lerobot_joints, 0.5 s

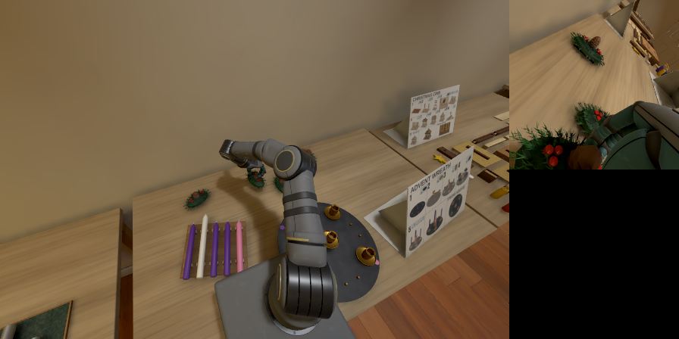R joints 28 66 48 75 100 -85 -46, 551 -93 85, 0 0 -100, -15 -99 0, 18, tips 12 25 104, 17 56 105, 3 54 104. Torso joints 595. Base. Head -22 48. Camera 14 129 766, 62 -25 -74, -37 -93 0
{"j1.pos": 27.9, "j2.pos": 65.7, "j3.pos": 48.1, "j4.pos": 74.9, "j5.pos": 100.1, "j6.pos": -85.5, "j7.pos": -45.6, "grip.pos": 22, "thumb_x.pos": 12.3, "thumb_y.pos": 24.5, "thumb_z.pos": 103.9, "index_x.pos": 17.3, "index_y.pos": 56.3, "index_z.pos": 104.9, "middle_x.pos": 3.2, "middle_y.pos": 53.9, "middle_z.pos": 103.9, "t1.pos": 595.5, "forward.pos": 0.0, "left.pos": 0.0, "turn_left.pos": 0.0, "pan.pos": -22.0, "tilt.pos": 47.9}

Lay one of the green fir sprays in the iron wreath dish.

{"j1.pos": 49.1, "j2.pos": 47.7, "j3.pos": 55.4, "j4.pos": 92.6, "j5.pos": 119.4, "j6.pos": -96.2, "j7.pos": -27.0, "grip.pos": 4, "thumb_x.pos": 14.7, "thumb_y.pos": 42.0, "thumb_z.pos": 98.0, "index_x.pos": 16.7, "index_y.pos": 41.4, "index_z.pos": 100.1, "middle_x.pos": 3.5, "middle_y.pos": 49.8, "middle_z.pos": 102.3, "t1.pos": 594.8, "forward.pos": 0.1, "left.pos": 0.2, "turn_left.pos": 0.0, "pan.pos": -21.9, "tilt.pos": 48.0}
